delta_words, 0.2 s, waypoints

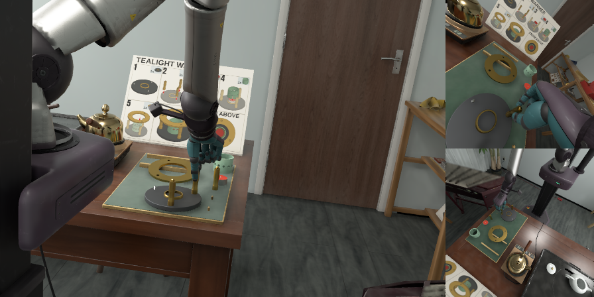R -18 413 1166, 1 100 6, 18 -6 98, 4, tips 14 34 125, 16 60 125, 6 45 69, -10 41 62, -21 40 56. Camera 1271, 3 28 96, 99 -11 0

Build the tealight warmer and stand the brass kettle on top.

R down 1 open 5t500497500i501504500m500500499r500500499l500500500
